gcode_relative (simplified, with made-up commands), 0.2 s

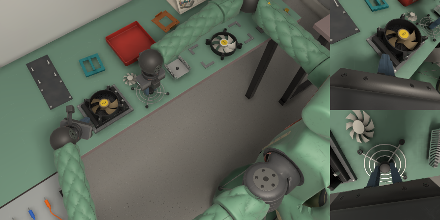R 661 210 826, 3 0 -100, -12 -99 0, 28. L 716 493 843, 38 -60 -71, -84 -54 0, 0. Base. Camera 75 711 2127, 32 -33 -89, -68 -73 2

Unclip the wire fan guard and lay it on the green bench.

T1 G91 G1 X0.3 Y-0.5 Z-5.4 A-0.2 B0.1 C0.0 S43.8
T2 G91 G1 X-0.3 Y-0.3 Z0.5
